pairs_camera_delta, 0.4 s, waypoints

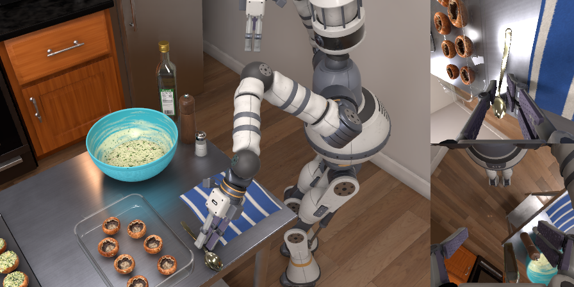R 116 -312 1344, 0 74 67, -11 66 -74, 120. L -26 245 1127, -43 85 30, 65 6 76, 21. Camera 961, 0 -74 -67

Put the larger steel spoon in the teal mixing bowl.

R: position x=+0 y=+1 z=-1 rotation rx=+0.1 ry=+0.0 rz=+0.0 | L: position x=-1 y=+5 z=+1 rotation rx=-0.1 ry=+0.3 rz=+0.4 grip=-21
